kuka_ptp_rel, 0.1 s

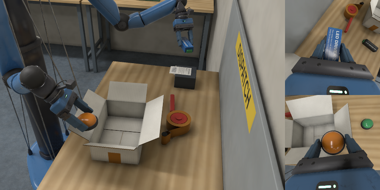R joints 18 5 118 30 -92 141, 542 -250 210, 58 33 -74, 50 -87 1, 78. L joints 39 32 83 43 -105 110, 587 448 230, 46 -47 -75, -72 -70 0, 49. Torso joints 773. Base. Camera 1095 -737 837, -44 67 -59, 84 55 0

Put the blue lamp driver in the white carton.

R: PTP_REL {A1 -0.15, A2 0.07, A3 -0.10, A4 -0.12, A5 0.05, A6 0.09}
R: GRIP(74.9)
L: PTP_REL {A1 0.01, A2 0.14, A3 -0.38, A4 -0.02, A5 0.13, A6 -0.13}
L: GRIP(46.3)
SET_base({forward -2.8, left 0.4, turn_left 0.18})
